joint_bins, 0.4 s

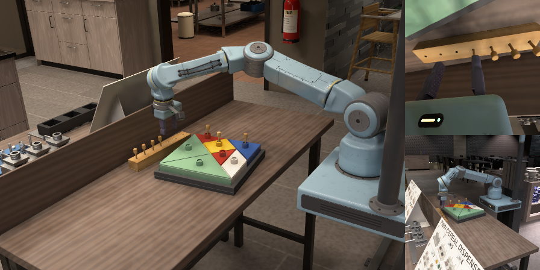R joints 11 72 72 67 140 -95 -99, 691 194 902, 6 0 -100, 0 100 0, 50. Torso joints 502. Base. Camera -274 1289 1530, 54 -74 -41, -82 -57 -4

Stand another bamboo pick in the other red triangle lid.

116 135 126 103 128 122 118 178 128 128 128 128
